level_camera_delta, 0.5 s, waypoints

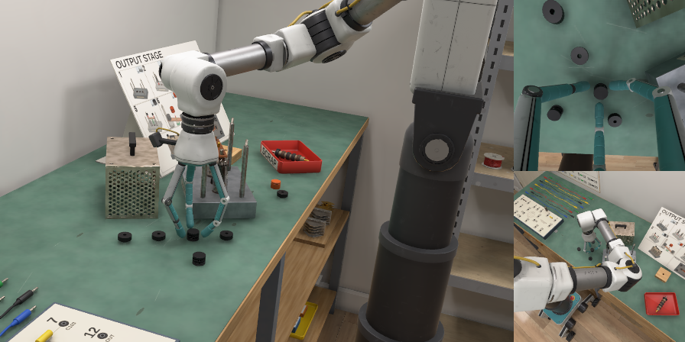R -76 537 1059, 1 100 1, 71 -1 71, 36, tips 0 -24 199, 21 12 199, -21 12 200. Base. Camera 560, 3 36 93, 100 -9 0

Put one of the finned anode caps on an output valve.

R500510500499503501469t500514498i485491497m516491496 B500500500
